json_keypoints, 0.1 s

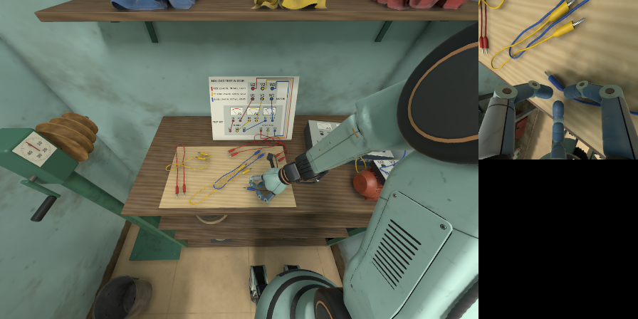R 342 138 937, 14 55 -83, -20 -80 -56, 19, tips 0 -17 133, 15 9 133, -15 9 133. Base. Camera 47 209 1521, 60 -1 -80, -1 -100 0
{"arm": {"points": [326.0, 72.5, 1036.3, 346.2, 153.6, 948.0, 338.5, 122.5, 926.2], "thumb": [0.0, -17.4, 132.5], "index": [15.3, 8.9, 132.9], "middle": [-14.8, 8.6, 132.9]}, "base": [0.0, 0.0, 0.000]}

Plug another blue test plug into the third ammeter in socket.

{"arm": {"points": [325.9, 72.8, 1035.6, 346.3, 154.1, 947.6, 338.6, 123.1, 925.7], "thumb": [0.0, -18.0, 132.2], "index": [15.2, 8.8, 133.0], "middle": [-15.5, 9.1, 133.0]}, "base": [0.1, 0.0, 0.000]}
